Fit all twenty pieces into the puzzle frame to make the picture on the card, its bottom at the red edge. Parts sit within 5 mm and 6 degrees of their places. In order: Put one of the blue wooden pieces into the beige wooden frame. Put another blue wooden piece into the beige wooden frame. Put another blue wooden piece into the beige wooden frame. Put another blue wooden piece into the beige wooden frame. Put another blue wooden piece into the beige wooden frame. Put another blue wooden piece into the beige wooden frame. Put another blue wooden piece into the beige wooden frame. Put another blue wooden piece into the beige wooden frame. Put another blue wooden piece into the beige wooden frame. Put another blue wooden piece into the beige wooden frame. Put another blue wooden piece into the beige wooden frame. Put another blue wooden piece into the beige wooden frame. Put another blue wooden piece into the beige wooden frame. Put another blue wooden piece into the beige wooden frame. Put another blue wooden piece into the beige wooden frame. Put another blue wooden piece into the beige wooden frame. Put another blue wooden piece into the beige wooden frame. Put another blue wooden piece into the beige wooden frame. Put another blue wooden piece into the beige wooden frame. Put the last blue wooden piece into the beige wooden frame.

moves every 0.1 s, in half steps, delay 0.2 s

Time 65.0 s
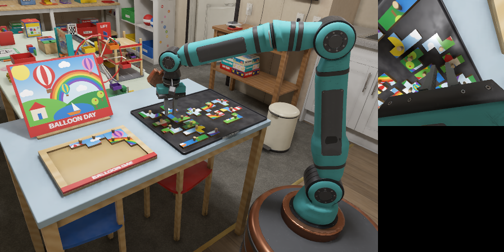C530 R492645522500600500406499467022

R657502586503476499500
R657502586501476498500
R658502587501476498500
R658500587501476498500
R657500588501478498500
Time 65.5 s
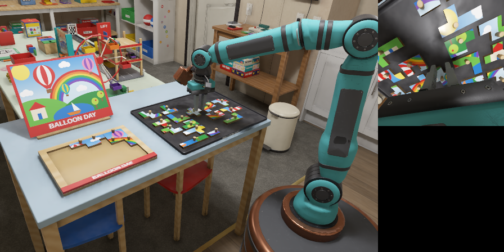C530 R523646540499600500412499452022

R650506584501478498500
R639514576501480498500
R609518561503484499500
R578516542503488500500
R542508525
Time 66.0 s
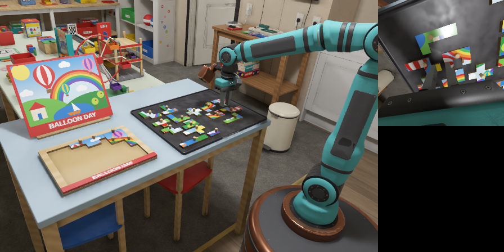C530 R552648556500600499420499440022

R520504511
hold
hold
hold
hold
hold
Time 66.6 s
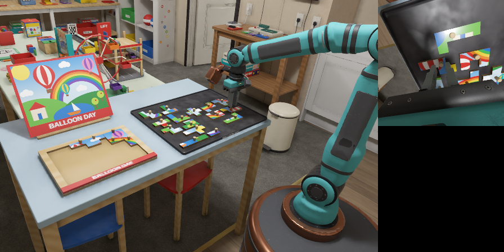C530 R559649560500600501423500437022

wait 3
R500498500
hold
hold
R501514498
R501528498
R501536498
R501532498500500500496
R501522498
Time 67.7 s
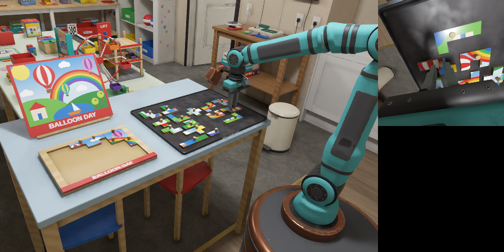C530 R559651560500600501423500437022

R501512498
hold
hold
R501498498500500500479
hold
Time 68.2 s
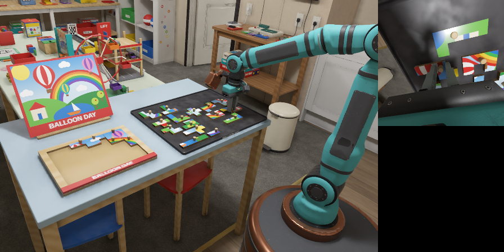C530 R559656560500600500423500437021

hold
R501496498
R501482498
R500466497
R489446491
R474434481
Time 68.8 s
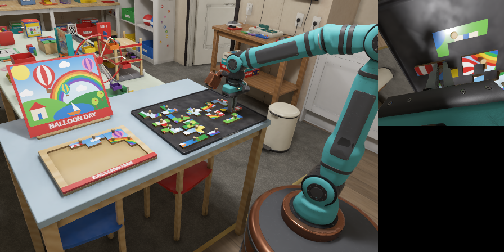C530 R559655560500600500423500437011

R442434460
R409442441
R380462422
R364480411
R355492406
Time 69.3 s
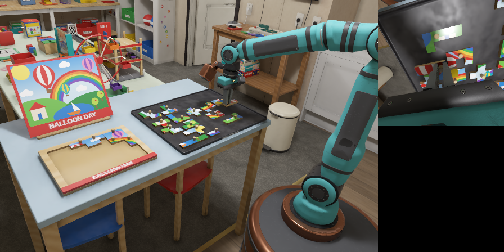C530 R549644554500600501423501437011

R351498404
R351498404
R353498402
R353498402
R353500402
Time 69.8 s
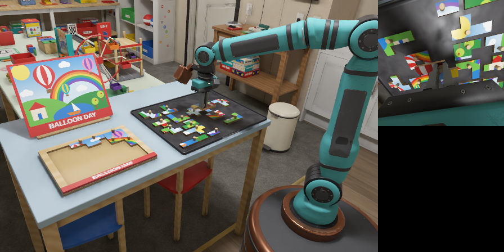C530 R521642536501600501423501437011

R351500404
R351500404
R351500404
R350498402
R350498402
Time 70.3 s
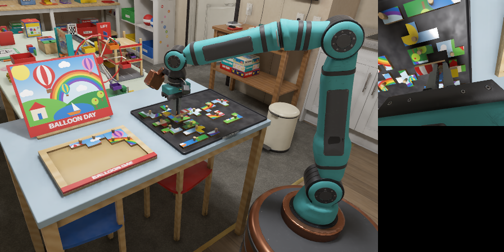C530 R491642518501600501423501437011

R351498404
R351500404
R353500405
R351500404
R351500404
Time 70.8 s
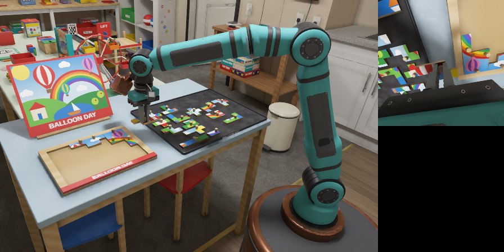C530 R462642499501600501423501437011

R353498405
R353498405
R354498403
R354498403
R359500407
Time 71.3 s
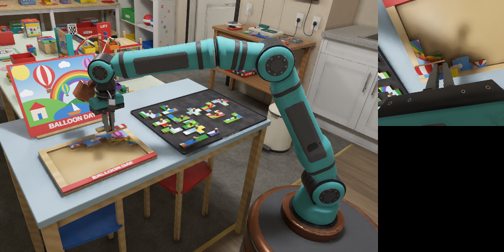C530 R432643480501600501423501437011

R371502415
R400512433
R432522454
R463532475
R485538490
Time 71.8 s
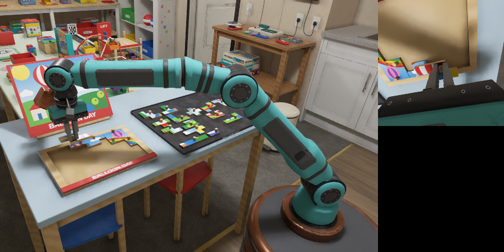C530 R406644464501600501423501437011

R497534497
R501526498
hold
hold
hold
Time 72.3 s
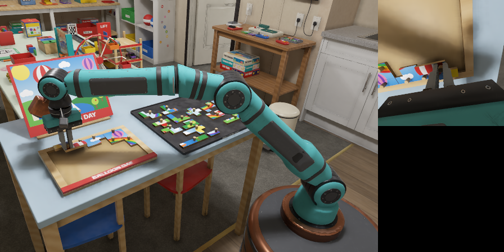C530 R403651462500600500423500437011

R503498500
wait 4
R503496500
hold
hold
R504502498
R504508498499498502500
R504512501
R503510503
